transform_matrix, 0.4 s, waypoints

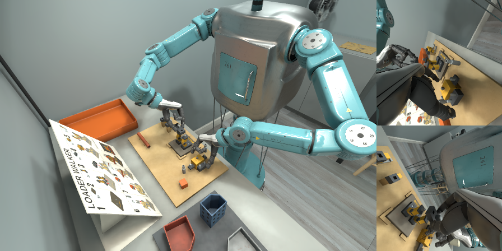R 440 -6 938, 2 50 -87, -100 5 0, 10, tips 16 29 124, 16 62 126, 7 45 63. L 440 131 868, 50 1 -87, -2 100 0, 53, tips 16 0 124, 16 -93 125, 7 -43 74. Base. Camera 736 489 1465, -42 -61 -67, -80 60 -4
right matrix: -0.042 -0.999 0.024 0.440 -0.866 0.049 0.497 -0.006 -0.497 0.000 -0.867 0.938; gripper: 0.010; thumb: 0.016 0.029 0.124; index: 0.016 0.062 0.126; middle: 0.007 0.045 0.063
left matrix: -0.867 -0.021 0.497 0.440 -0.021 1.000 0.007 0.131 -0.497 -0.004 -0.867 0.868; gripper: 0.053; thumb: 0.016 0.000 0.124; index: 0.016 -0.093 0.125; middle: 0.007 -0.043 0.074
base: 0.000 0.000 0.000

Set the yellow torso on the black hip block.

right matrix: -0.005 -1.000 0.002 0.430 -0.867 0.005 0.497 -0.003 -0.497 0.000 -0.867 0.924; gripper: 0.000; thumb: 0.018 0.045 0.119; index: 0.018 0.046 0.120
left matrix: -0.868 -0.022 0.497 0.440 -0.021 1.000 0.008 0.131 -0.497 -0.004 -0.868 0.869
